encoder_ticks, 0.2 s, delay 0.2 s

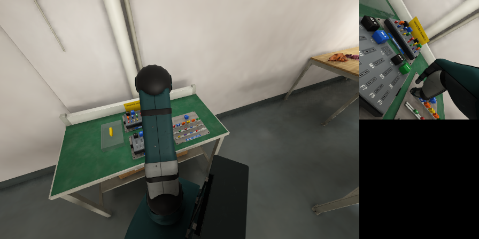R joints 61 30 133 -29 -21, 295 -422 903, -10 -26 -96, 71 -69 11, 6, tips 15 32 124, 15 62 126, 7 43 74. Torso joints 666. Base. Head -68 46. Camera -30 98 1618, 26 -64 -72, -93 -38 0
2744,2394,3560,1717,1807,6,15,32,124,15,62,126,7,43,74,666,0,0,2048,1276,2572

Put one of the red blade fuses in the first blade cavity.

2866,2414,3540,1692,1645,6,15,31,125,15,62,126,7,43,73,666,0,0,2048,1277,2572
